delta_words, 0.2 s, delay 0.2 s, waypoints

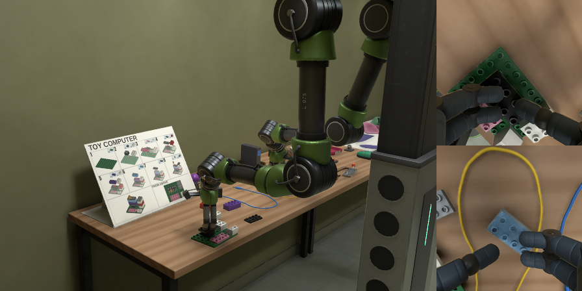R 260 629 1805, 0 100 0, -65 0 -76, 20, tips 0 -19 129, 12 18 131, -12 18 131. L -21 636 1368, -3 100 1, -13 -1 99, 11, tips 0 14 128, 12 -14 130, -12 -14 130. Base. Camera 672, 1 26 97, 100 -2 0

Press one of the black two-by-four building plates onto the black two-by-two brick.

R left 1 up 1 tipaway 0 open 1t500500500i500500500m500501500 L down 4 away 2 tipaway 0 close 11t500495497i500503499m500504498 B500500500
